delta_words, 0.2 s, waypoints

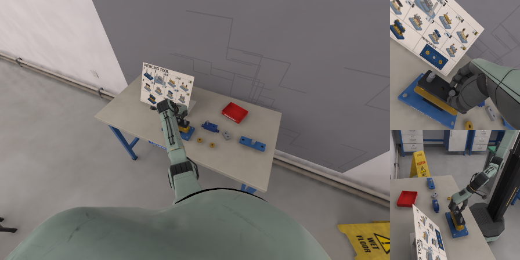R -106 780 653, 1 100 0, 42 0 91, 25, tips 19 34 149, 31 78 150, 8 79 149, -13 48 80. Base. Camera 1713, 0 81 59, 100 0 0

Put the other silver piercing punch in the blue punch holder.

R right 1 down 2 tipaway 0 open 1t500500500i500501500m500500500r500501499 B500500500
